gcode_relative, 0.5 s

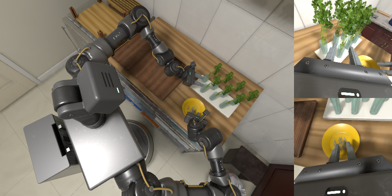R 510 -117 65, 57 40 -72, 57 -82 0, 22. L 634 20 133, 70 -59 -39, -64 -77 0, 38. Base. Camera 138 -173 919, 18 31 -93, 87 -50 0

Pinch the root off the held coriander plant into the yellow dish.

T1 G91 G1 X-20.2 Y-14.9 Z48.2
T2 G91 G1 X-45.1 Y38.7 Z34.3
